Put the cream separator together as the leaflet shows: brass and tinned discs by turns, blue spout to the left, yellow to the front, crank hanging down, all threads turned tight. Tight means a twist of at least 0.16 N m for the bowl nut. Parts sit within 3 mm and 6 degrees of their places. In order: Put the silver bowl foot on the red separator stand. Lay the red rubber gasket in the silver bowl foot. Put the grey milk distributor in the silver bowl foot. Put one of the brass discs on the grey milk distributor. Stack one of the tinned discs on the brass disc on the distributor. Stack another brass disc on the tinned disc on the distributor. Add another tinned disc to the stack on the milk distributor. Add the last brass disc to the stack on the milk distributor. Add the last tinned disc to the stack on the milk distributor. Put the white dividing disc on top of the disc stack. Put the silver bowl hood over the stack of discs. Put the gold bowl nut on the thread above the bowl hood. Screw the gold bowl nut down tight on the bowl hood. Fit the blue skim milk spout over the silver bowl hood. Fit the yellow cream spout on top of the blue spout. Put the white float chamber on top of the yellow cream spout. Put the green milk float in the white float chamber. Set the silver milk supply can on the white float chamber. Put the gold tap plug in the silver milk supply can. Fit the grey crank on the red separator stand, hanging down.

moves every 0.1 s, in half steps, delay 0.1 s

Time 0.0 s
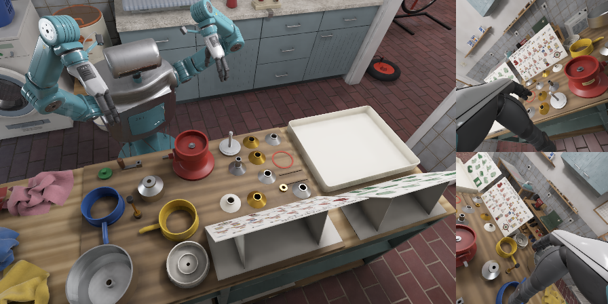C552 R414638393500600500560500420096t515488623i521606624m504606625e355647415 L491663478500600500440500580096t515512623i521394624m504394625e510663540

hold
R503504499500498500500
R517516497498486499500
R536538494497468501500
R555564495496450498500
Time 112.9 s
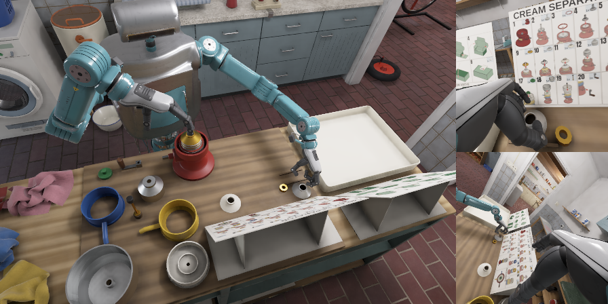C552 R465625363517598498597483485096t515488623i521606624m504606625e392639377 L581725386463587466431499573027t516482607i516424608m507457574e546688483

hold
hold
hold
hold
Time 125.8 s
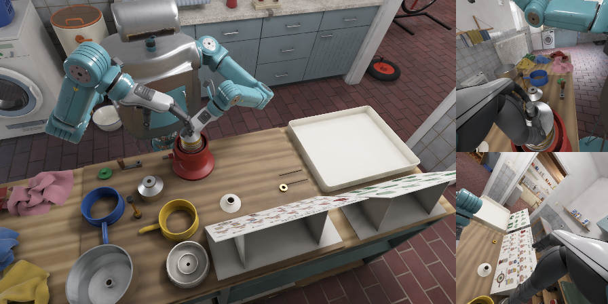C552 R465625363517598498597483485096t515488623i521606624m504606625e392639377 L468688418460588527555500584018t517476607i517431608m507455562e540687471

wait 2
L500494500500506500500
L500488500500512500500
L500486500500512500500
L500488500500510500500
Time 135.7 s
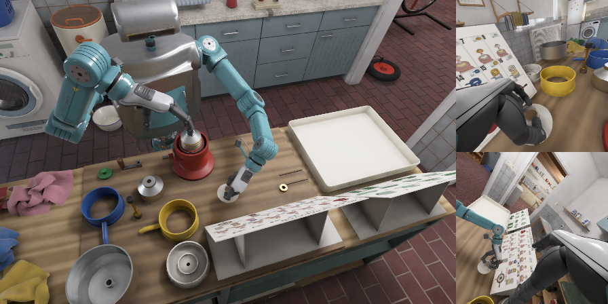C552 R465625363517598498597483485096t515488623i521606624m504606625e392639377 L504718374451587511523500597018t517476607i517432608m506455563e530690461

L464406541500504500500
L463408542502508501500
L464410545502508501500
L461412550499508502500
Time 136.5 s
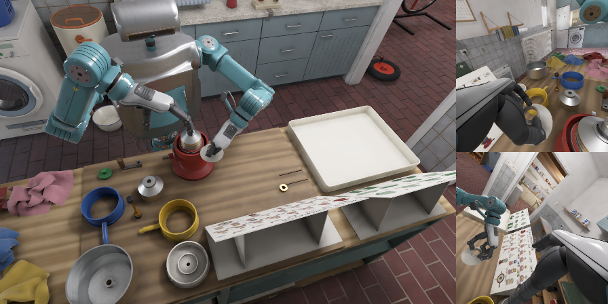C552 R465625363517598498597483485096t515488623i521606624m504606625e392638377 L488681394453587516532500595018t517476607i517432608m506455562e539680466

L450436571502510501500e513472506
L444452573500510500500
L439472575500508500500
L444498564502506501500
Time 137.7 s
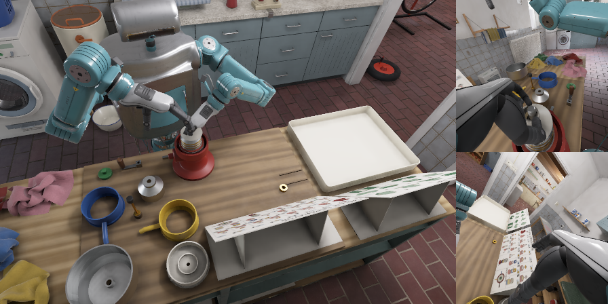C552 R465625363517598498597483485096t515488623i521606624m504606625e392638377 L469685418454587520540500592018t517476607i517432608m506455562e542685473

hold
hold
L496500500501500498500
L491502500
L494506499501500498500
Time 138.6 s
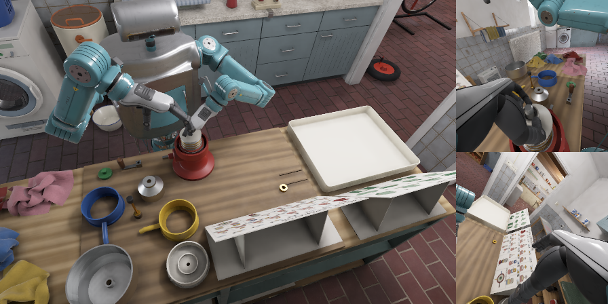C552 R465625363517598498597483485096t515488623i521606624m504606625e392638377 L467687418455587520539499592018t517476607i517432608m506455562e542686473

hold
L500500500
hold
hold
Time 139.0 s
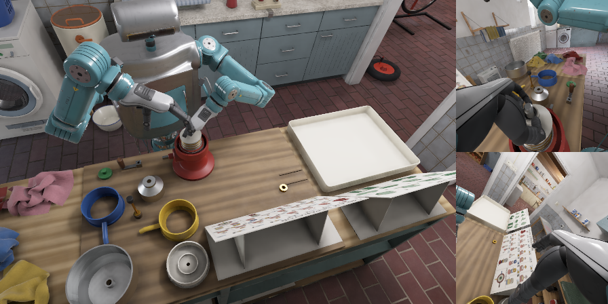C552 R465625363517598498597483485096t515488623i521606624m504606625e392638377 L467688418455587520539499592018t517476606i517432609m506455562e542686473

L500502500
L500504500t499497499i501506498
Lt500499499i501502499
Lt500501500i500499500
Lt500502500
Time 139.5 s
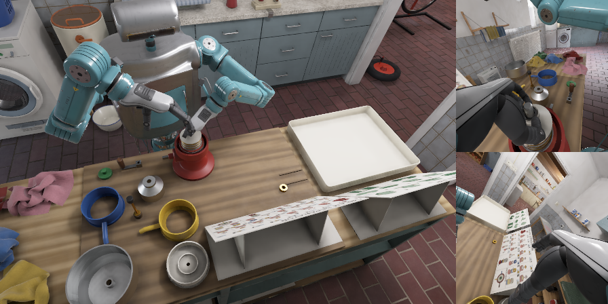C552 R465625363517598498597483485096t515488623i521606624m504606625e392638377 L467688418455587520539499592018t517476607i517431609m506455562e542687473

Lt500503500i499497500
Lt499506500i499493499m500501504
Lt499504500m500502507
Lm500501508
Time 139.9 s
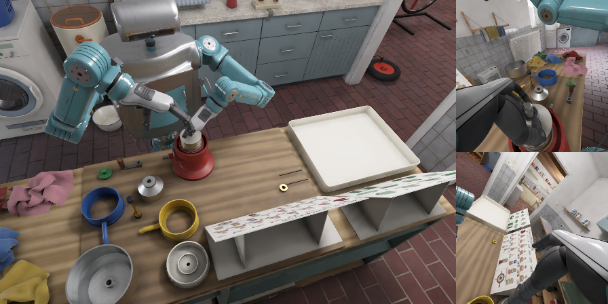C552 R465625363517598498597483485096t515488623i521606624m504606625e392638377 L467688418455587520539499592023t516479606i517428608m506455563e542687473

Li500499500m500500506
Lm500500505
Lm500500503
Lm500500503
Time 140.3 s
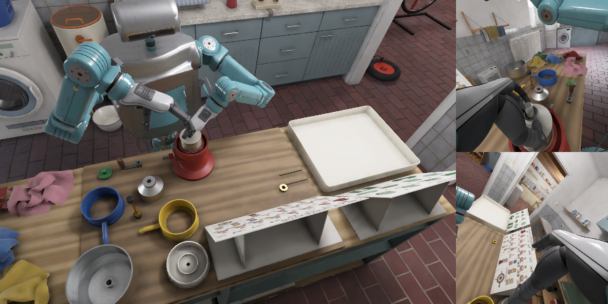C552 R465625363517598498597483485096t515488623i521606624m504606625e392638377 L468688418455587520539499592026t516481606i516424608m506457572e542687474

Lm500500503
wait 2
Ri501500500 Lm500499500
Ri502500500m501500500
Ri502500500m502500500
Rm502500500
hold
Lm499500499
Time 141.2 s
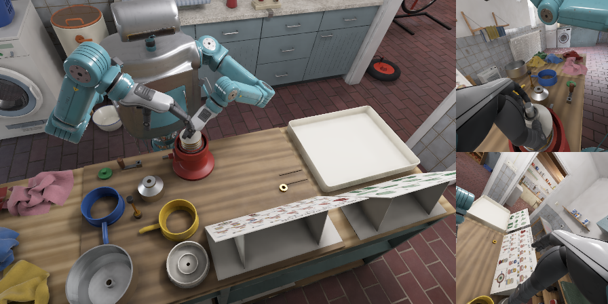C552 R465625363517598498597483485096t515488623i523606624m506606625e392638377 L467688418455587520539499592026t516481606i516424608m506456575e542687473

hold
Lm500501499
R497510503t500505501i501491501m500494500 L500490500
R491528505t500510501i501486501m500489500 L500468500
R483552508t500512501i500486500m500488500 L503450499
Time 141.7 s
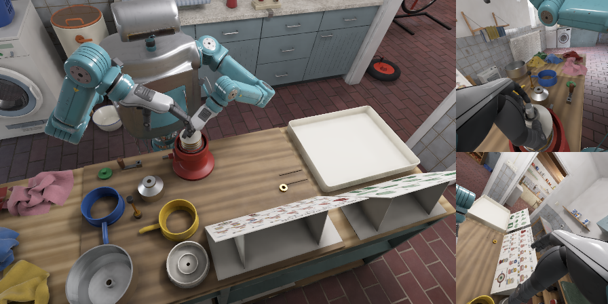C552 R464626364517598498597483485095t515491624i524599625m506603625e391639377 L468687418455587520539499592026t516481606i516424608m506456574e542686473

R477572511t500512500i500496500m500488500 L509440495499498497500
R474588514502496501500t500505500i500497500m500495500 L529452489498490495500
R470594517500490504500t500504500i500498500m500495500 L558478480497482492500
R467596518501484507500t500506500i500494500 L580510475496478489500
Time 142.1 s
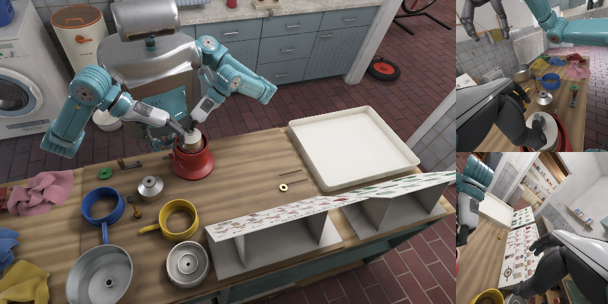C552 R459642366517599498598483486073t515503624i524590625m506591625e384652374 L472676416456588517535499594026t516481606i516424608m506457574e543679470

R465596519501482507500t500502500i500499500m500498500 L589534475496476489500
R461596517501482507500 L583552477497474488500
R460596519501482507500 L573560481497476488500
R460594521501482507500 L555554486498480490500
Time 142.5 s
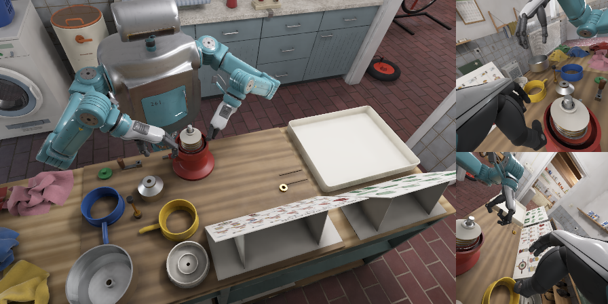C552 R452662370513599499599487498067t515506624i524588625m506588625e373666373 L489684411461592508518499598026t516481606i516424608m506457574e547680479

R459594523500482509500 L537544491499486493500
R456594524500482509500 L522528495500492496500
R456592524501480507500 L508514497
R456592524501482507500
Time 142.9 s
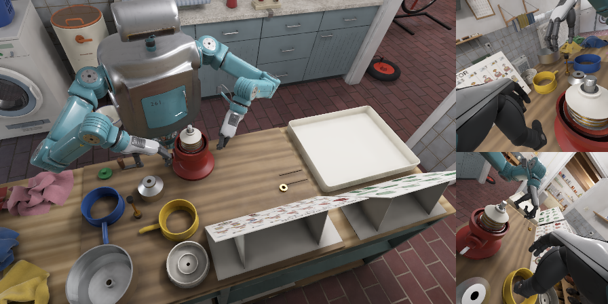C552 R443682375507600500599493511068t515506624i524588625m506588625e361678377 L497692409464593504509500600026t516481606i516424608m506457574e549683485

R459592523500482509500e443528529 L500500500
R461590522498482508500
R467582518499484506500
R475568515500488504500
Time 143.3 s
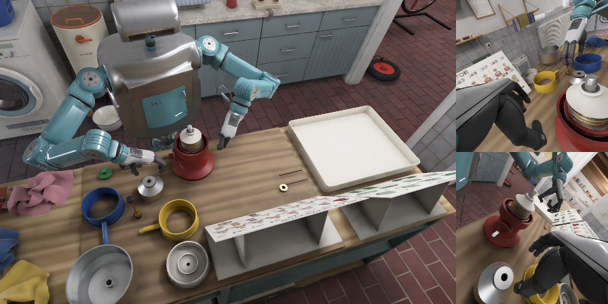C552 R434701380502600500597498524068t515506624i524588625m506588625e349685383 L497692409465593504509500600026t516481606i516424608m506457574e549684485

R484552510498492504500
R493532506
R497514503
hold
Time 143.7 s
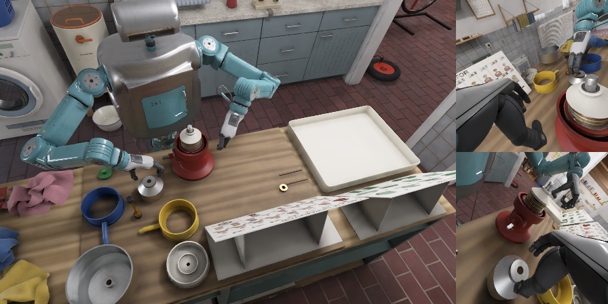C552 R431711381500600500596500529068t515506624i524588625m506588625e344688387 L497692409465593504509500600026t516481606i516424608m506457574e549684485

hold
hold
R499520497
R499540497
R499546497
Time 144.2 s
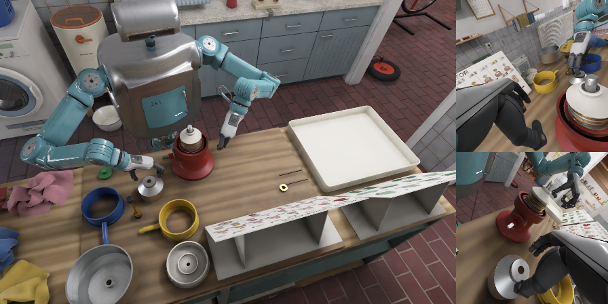C552 R431712381500600500596500529068t515506624i524588625m506588625e344688388 L497692409465593504509500600026t516481606i516424608m506457574e549683485

R500536500
R500520500
hold
hold
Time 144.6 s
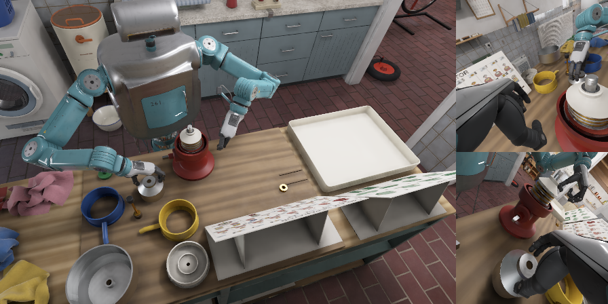C552 R431720381500600500596500529068t515506624i524588625m506588625e343691390 L497692409465593504509499600026t516481606i516424608m506457574e549684485

R500500500t500503500i500497500m500497500
Rt500505500i500495500m500495500
Ri500495500m500495500
Rt500505500i500495500m500495500
Rt500504500i500495500m500495500
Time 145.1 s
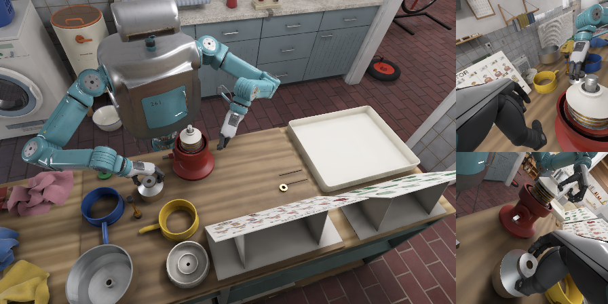C552 R431720381500600500596500529060t515509624i524584625m506584625e343691390 L497692409465593504509499600026t516481606i516424608m506457574e549683485

Rt500504500i500495500m500495500
Rt500504500i500495500m500495500
Rt500504500i500495500m500495500
Rt500504500i500495500m500495500
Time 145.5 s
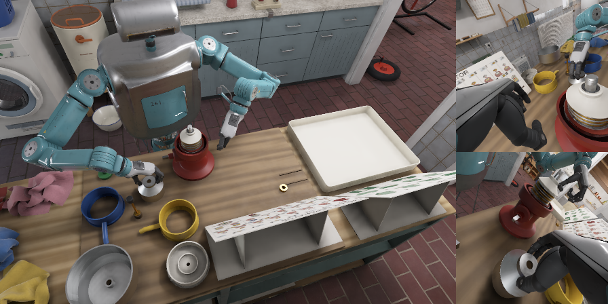C552 R431720381500600500596500529048t515515624i524577625m506577625e343691390 L497692409465593504509499600026t516481606i516424608m506457574e549683485

Rt500504500i500495500m501500500
Rt500502500i500499500m500499500
Rt500508499i499497500m500496499
Rt501514498i499494499m500492498
Rt501516497i499493498
Rt501517497i499491498m500491497
hold
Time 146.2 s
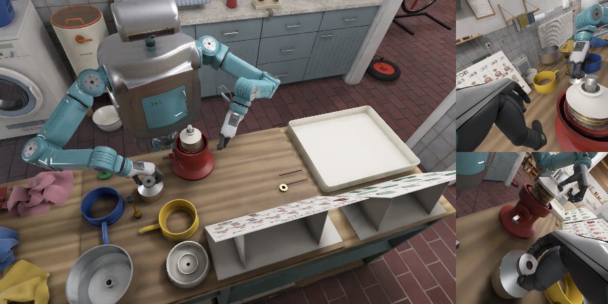C552 R431720381500600500596500529042t516518624i524574625m506575625e343691390 L497692409465593504509499600026t516481606i516424608m506457574e549683485

Rm500490498
Rm500491498
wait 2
R501476503
R503450503
R512422512
R519406520
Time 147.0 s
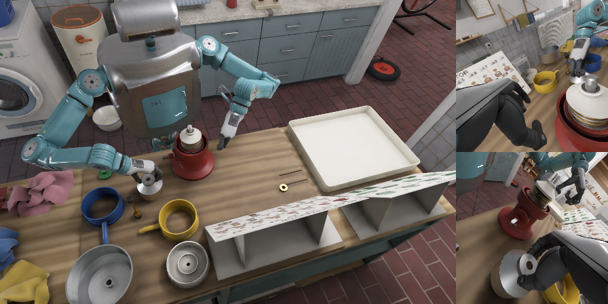C552 R431715381500600500596500529042t515518624i524574625m507575625e343689388 L497692408465593504509499600026t516481606i516424608m506457574e549684485

R528396526
R533392528
R538394528
R541396530
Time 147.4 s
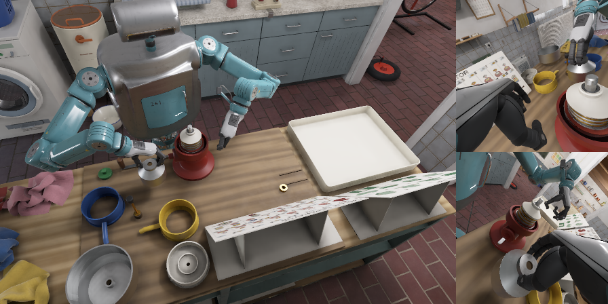C552 R436694386500600500596500529042t515518624i524574625m507575625e354684381 L497692408465593504509499600026t516481606i516424608m506457574e549683485

R547398532
R551400532
R556404537
R559410540
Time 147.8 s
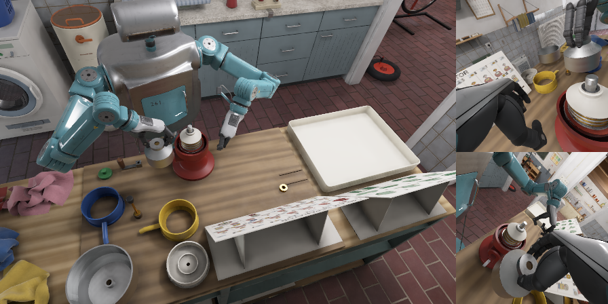C552 R446673393500600500596500529042t515518624i524574625m507575625e371672374 L497692408465593504509499600026t516481606i516424608m506457574e549683485

R564418547
R567428555
R570450568
R567474575
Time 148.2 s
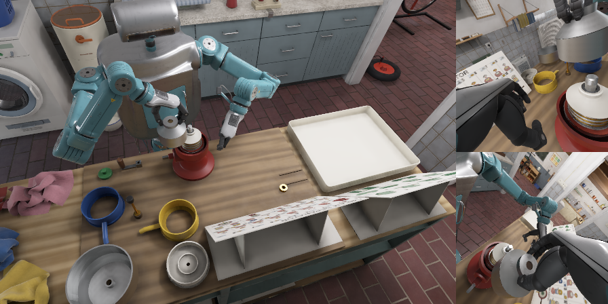C552 R459656403499600500596501529042t515518624i524574625m507575625e390658374 L497692408465593504509499600026t516481606i516424608m506457574e549683485

R549508566
R528538548
R511562525
R500572509
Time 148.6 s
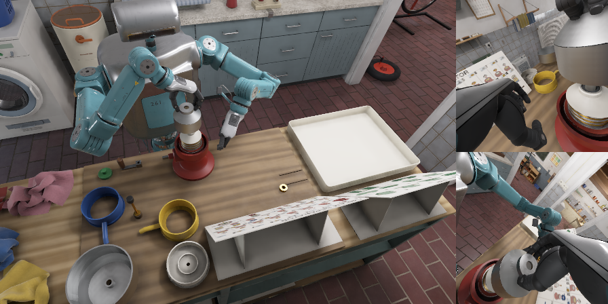C552 R469656416499600499596501529042t515518624i524574625m507575625e402655377 L497692409465593504509499600026t516481606i516424608m506457574e549683485

R499564502
R500548500
R500526500
hold
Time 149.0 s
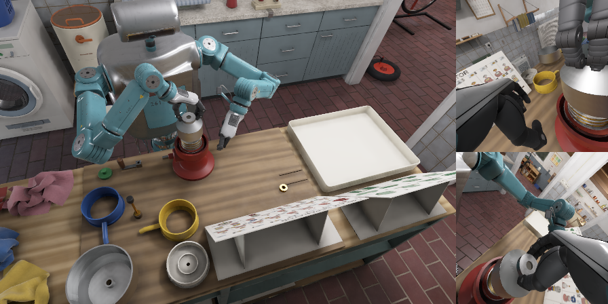C552 R470669417500600500596500529042t515518624i524574625m507575625e400664376 L497692408465593504509499600026t516481606i516424608m506457574e549684485

hold
hold
R500516500498500499500
R499534502495500496500
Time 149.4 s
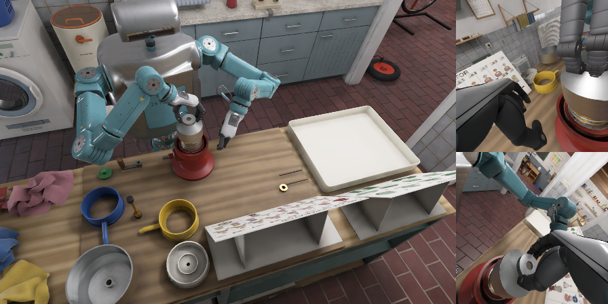C552 R470671417500600500596500529042t515518624i524574625m507575625e399665376 L497692409465593504509500600026t516481606i516424608m506457574e549683485

R499534502
R499524502
R500520500
R500518500
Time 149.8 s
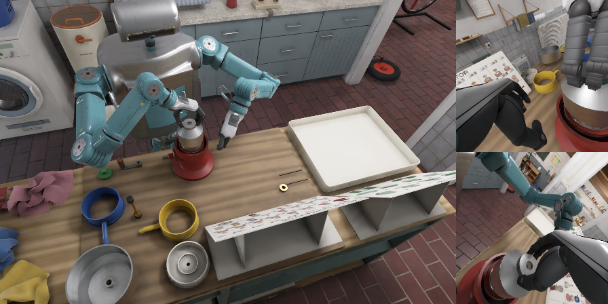C552 R470677417502600498596499529042t515518624i524574625m507575625e397669376 L497692408465593504509499600026t516481606i516424608m506457574e549684485

hold
hold
R500500500
hold
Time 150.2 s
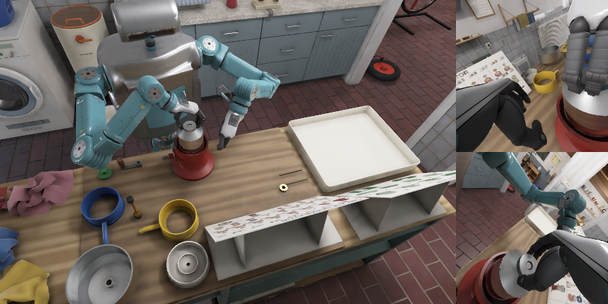C552 R470679417502600498596499529042t515518624i524574625m507575625e397671376 L497692409465593504509499600026t516481606i516424608m506457574e549683485

hold
R500508500
R500516500
R500520500
R500516500
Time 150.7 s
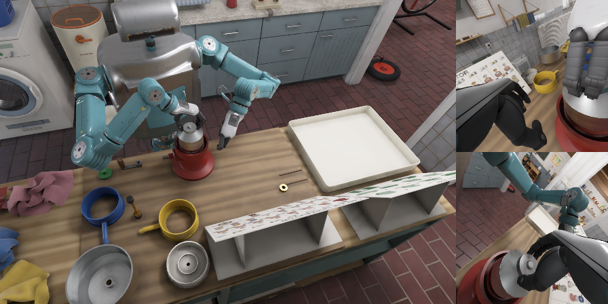C552 R470682417502600498596499529042t515518624i524574625m507575625e396672376 L497692409465593504509499600026t516481606i516424608m506457574e549683485

R499508502
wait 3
R500500500t501508499i500496500m499495499
Rt499500500i500499500m500499500
Rt500499500i500501500m500501500
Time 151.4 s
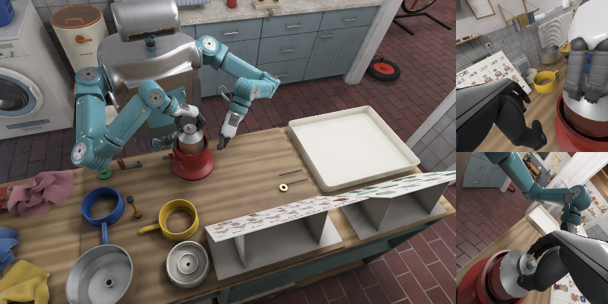C552 R470683418502600498596499529044t515516624i524575625m506575626e395674376 L497692409465593504509499600026t516481606i516424608m506457574e549683485

Rt500499500i500502500m500502500
Rt500498500i500502500m500502500
Rt500497500i500503500m500503500
Rt500494500i500507500m500507500
Rt500496500
hold
